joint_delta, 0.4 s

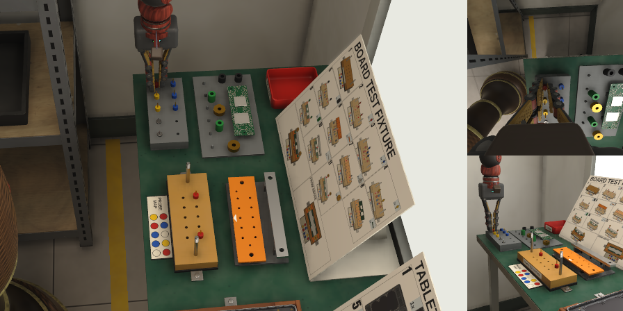R joints -6 33 34 82 0 30 -53, 620 59 48, -1 0 -100, 86 -51 0, 9. Torso joints 263. Camera -51 -949 1386, 41 44 -80, 79 -61 7

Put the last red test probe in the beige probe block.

R500463491519500527499491
